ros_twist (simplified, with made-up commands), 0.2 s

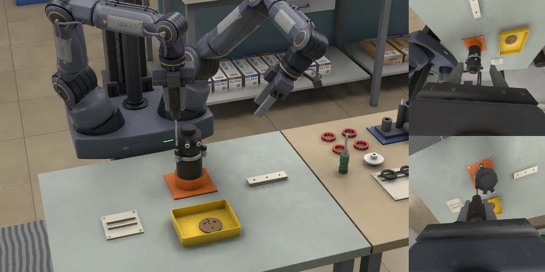R 432 26 284, 0 0 -100, 24 97 0, 29. L 486 250 269, -20 -54 -82, 94 -34 0, 61. Base. Camera 1968 -352 1146, -82 24 -52, 30 95 -2

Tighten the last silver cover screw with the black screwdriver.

right_twist: {linear: {x: 0.000, y: 0.000, z: 0.000}, angular: {x: 0.00, y: 0.00, z: -0.62}}
right_gripper: {position: 0.019}
left_twist: {linear: {x: 0.000, y: 0.000, z: 0.000}, angular: {x: 0.00, y: 0.00, z: 0.00}}
left_gripper: {position: 0.061}
cmd_vel: {linear: {x: 0.000, y: 0.000}, angular: {z: 0.00}}
